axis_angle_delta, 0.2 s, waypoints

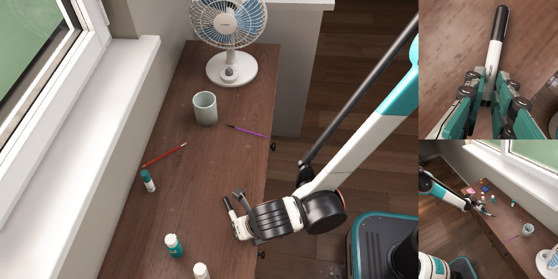R 679 216 30, 31 -26 -91, -85 -51 -14, 16. Camera 608 588 931, 19 -58 -79, -98 -19 -9

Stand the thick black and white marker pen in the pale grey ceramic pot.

position: 0.8 -0.6 1.9; rotation: 0.65 -0.30 -0.70 4.3; gripper: 0.0
